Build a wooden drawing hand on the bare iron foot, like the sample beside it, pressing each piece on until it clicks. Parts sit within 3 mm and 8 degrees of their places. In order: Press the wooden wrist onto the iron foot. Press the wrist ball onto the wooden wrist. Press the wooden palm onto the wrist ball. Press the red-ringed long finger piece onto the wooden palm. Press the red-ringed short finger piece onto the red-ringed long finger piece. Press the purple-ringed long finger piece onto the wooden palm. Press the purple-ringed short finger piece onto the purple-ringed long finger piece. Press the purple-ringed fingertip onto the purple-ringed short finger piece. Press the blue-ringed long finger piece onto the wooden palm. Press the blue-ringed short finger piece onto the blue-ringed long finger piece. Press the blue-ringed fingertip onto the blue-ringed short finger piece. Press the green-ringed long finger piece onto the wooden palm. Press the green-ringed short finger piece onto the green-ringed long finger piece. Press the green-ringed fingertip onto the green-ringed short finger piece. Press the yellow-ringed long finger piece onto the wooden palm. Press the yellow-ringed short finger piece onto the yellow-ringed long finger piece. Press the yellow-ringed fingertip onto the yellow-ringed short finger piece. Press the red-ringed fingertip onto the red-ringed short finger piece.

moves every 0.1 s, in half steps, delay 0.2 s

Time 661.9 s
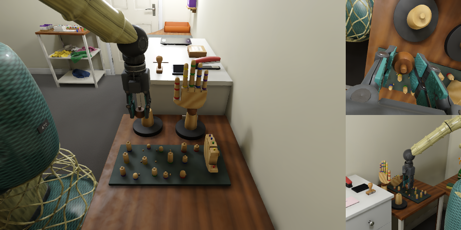C536 R473592386500600499600500501038e409469311

R505508534e513506525
R502504516e507502511
Re503500503
R500500500
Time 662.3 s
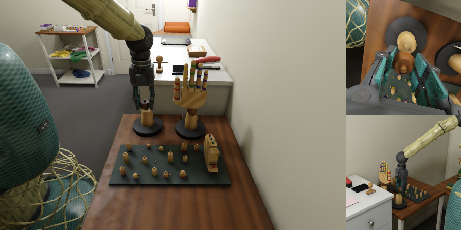C536 R474594396500600500600500501038e412470318

hold
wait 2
R501502502
R500502508
R501502510
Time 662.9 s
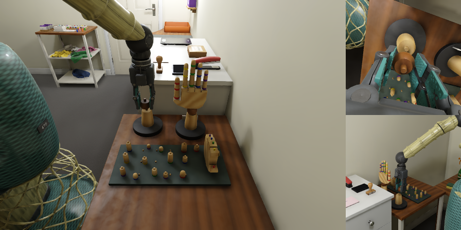C536 R475594397500600500600500501038e412470318

R501502512
R501504512
R499504513
R499502511
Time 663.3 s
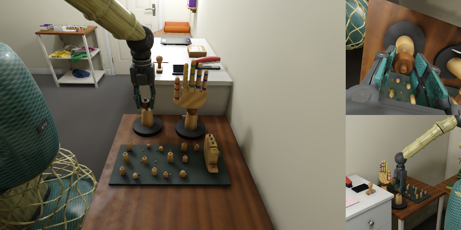C536 R475595399500600500600500501038e413470321

R501502510
R500504508
R500508506
R499510502e508506500
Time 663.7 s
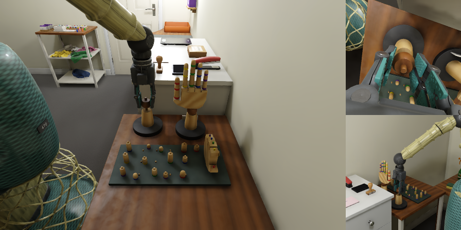C536 R475596401500600500600500501038e414470323

R500512500
R499512498
R500510500
R501510502
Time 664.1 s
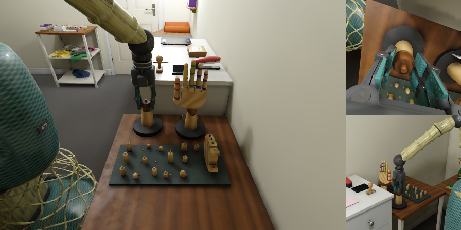C536 R475598401500600500600500501038e415471323

R500512500
R500512500
R500510500
R500514500
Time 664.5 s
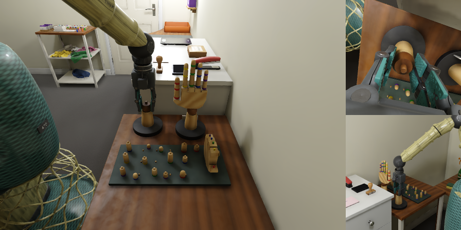C536 R475600401500600500600500501038e416471324

R500518500
R500524500
R502500501
R500500500
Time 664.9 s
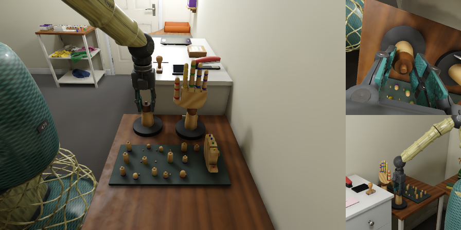C536 R475600401500600500600500501038e416471324

hold
hold
hold
hold
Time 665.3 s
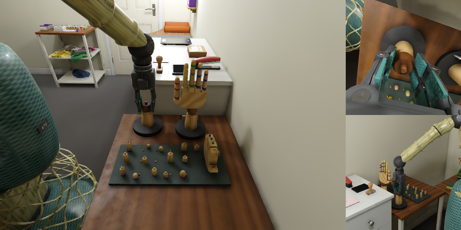C536 R475600401500600500600500501038e415471324

R501500502500500500511
hold
R500500500500502500500
hold
hold
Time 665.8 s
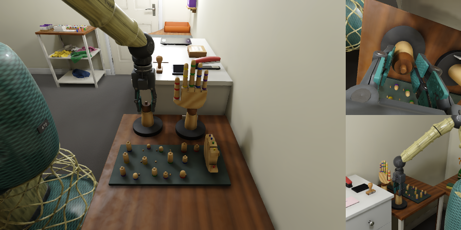C536 R475600401500600500600500501049e415471324

R500490500
R500478500500500500497
R503456495e486492479
R508440485e481490468
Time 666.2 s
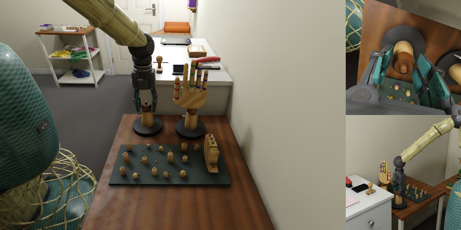C536 R475599401500600500600500500049e414471324

R522450459e488494456
R540472433e499504444
R555492411e510514437
R562502400e515518434
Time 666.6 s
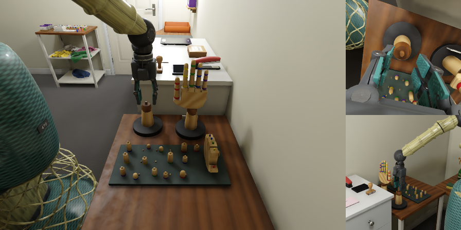C536 R478589395500600500600500500046e412470314

R571502400498498501500e521522439
R580502406e527528447
R592504419e537534459
R602504431e544538472
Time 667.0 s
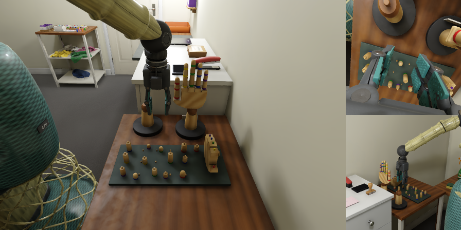C536 R493588375499600500600501501046e417475301

R609502442e552540484
R611504451e555542496
R603510460e554544502
R587518468e549542504
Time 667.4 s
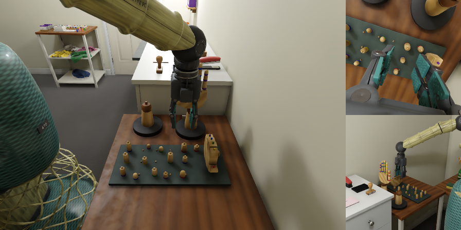C536 R512589362499600500600501501046e425481296

R556522479
R528524490
R510516499
hold
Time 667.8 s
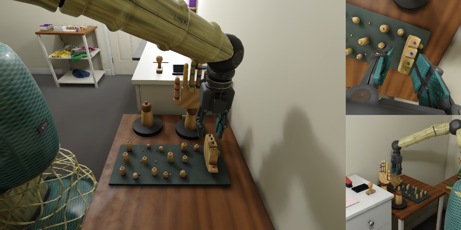C536 R531593354499600500600501501046e436491297

hold
hold
hold
R504508501
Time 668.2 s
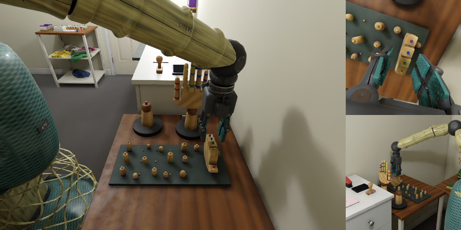C536 R532595354500600500600500501046e436491297

R507520502
R507538502
R505550503e519520501
R502554501e520520499
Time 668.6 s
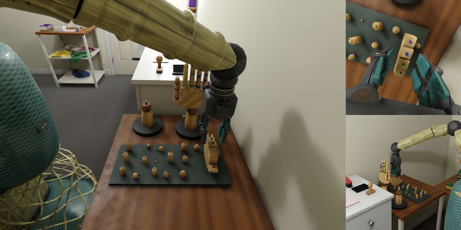C536 R533598355500600500600500501046e437492298

R502550499e516516500
R500538500e511512501
R500524500
R500510500
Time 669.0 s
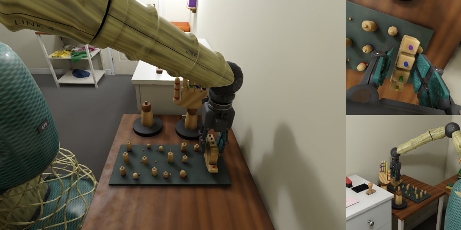C536 R533610355499600500600501501046e442497298

hold
hold
R500500500500502500460
R500500500500502500460
R500498500500500500460
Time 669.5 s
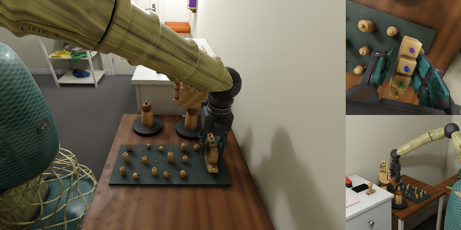C536 R533611355500600500600500501046e442497299

R500498500500500500472
hold
hold
R499488502
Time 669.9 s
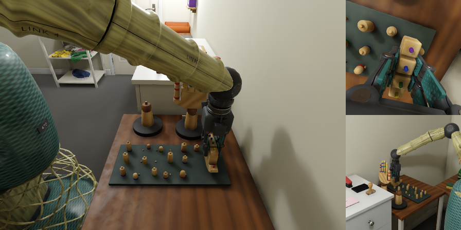C536 R533611355500600500600500500026e442497299

R494474502
R481454505
R461442510e462464490
R433440520e449452487
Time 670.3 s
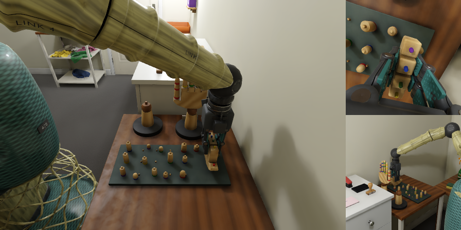C536 R532608355500600500600500500026e441496299

R412448526500502500500e437444490
R399452533e431444496
R396456538e432448502
R403456549501502502500e437452511
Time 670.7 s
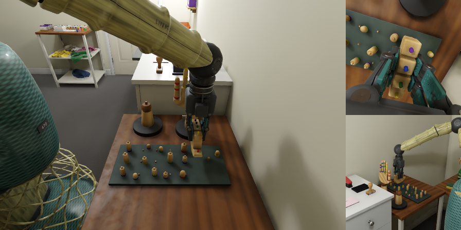C536 R517596359501600500600499499026e431486297

R410456559e444456521
R420456573501502502500e453462531
R427458584e461468539
R435458588501502502500e467472546
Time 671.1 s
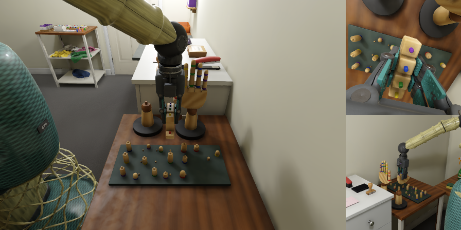C536 R495586372501600500600499498026e414473301

R443462588e472476549
R456472582500502500500e482484548
R468484573e494492545
R485496552
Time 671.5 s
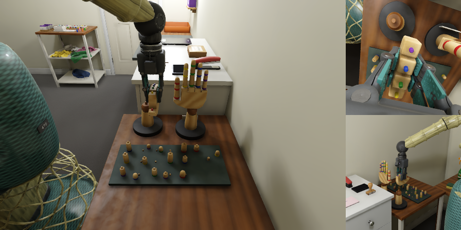C536 R482578389501600500600499497026e407468311

R494502533
R500502516
hold
hold
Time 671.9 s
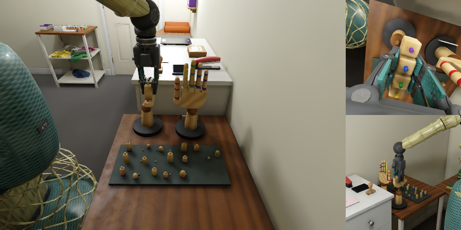C536 R480578397500600500600500496026e408467317

hold
R496500501
R493500504
R491500506
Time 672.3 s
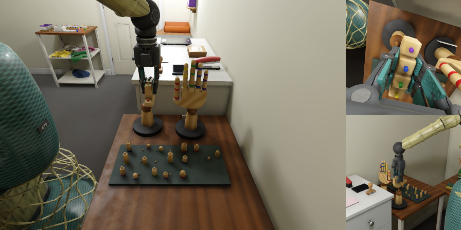C536 R480578398500600500600500496026e408467317

R491500506
R491500506
R491500506
R491500506
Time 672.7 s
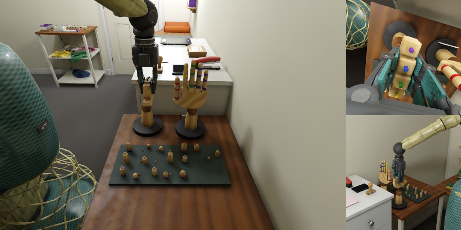C536 R478578399500600500600500496026e407467318

R491502506
R491502506
R489500507
R489500507
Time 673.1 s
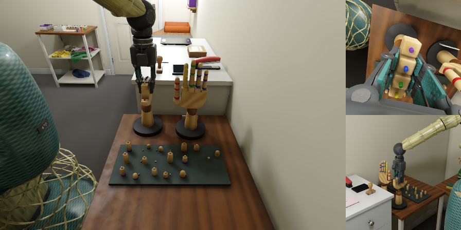C536 R476579400500600500600500496026e406466319

R491500506
R493504506
R497508503
R501510502e510504497
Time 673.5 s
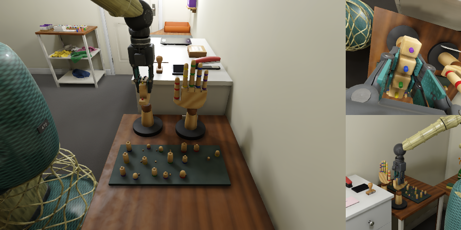C536 R474579401500600500600500496026e405466320

R502510499
R500510500
R498510501
R498510501
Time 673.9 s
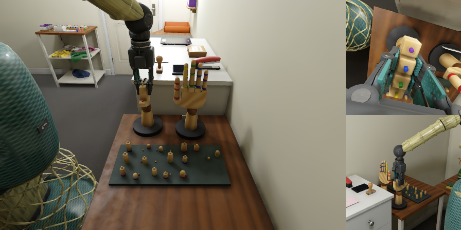C536 R475581401500600500600500496026e407466320

R500510500
R500510500
R500510500
R498516501
